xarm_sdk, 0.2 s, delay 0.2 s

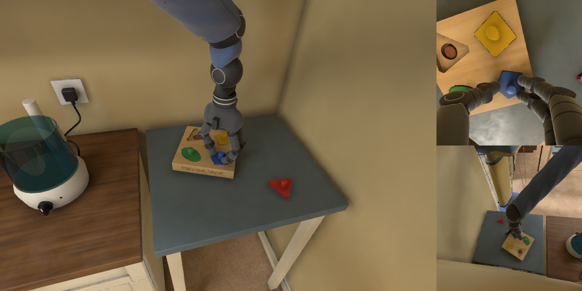R 427 -694 61, 0 -1 -100, -90 43 0, 29, tips 0 -27 176, 15 25 178, -15 24 178. Base. Camera 431 -177 551, 1 -75 -67, -100 -5 5
arm.set_servo_cartesian([427.0, -693.8, 60.9, -179.8, -0.3, -115.4])
arm.set_gripper_position(163)
arm.move_thumb(0.0, -27.2, 176.2)
arm.move_index(15.2, 24.9, 177.7)
arm.move_middle(-15.2, 24.2, 177.6)
base.move(0.0, 0.0, 0.0)

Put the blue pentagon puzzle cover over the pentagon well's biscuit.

arm.set_servo_cartesian([425.9, -693.1, 77.8, -179.8, -0.3, -115.4])
arm.set_gripper_position(202)
arm.move_thumb(0.0, -29.2, 176.2)
arm.move_index(15.2, 28.5, 178.4)
arm.move_middle(-15.2, 30.4, 178.0)
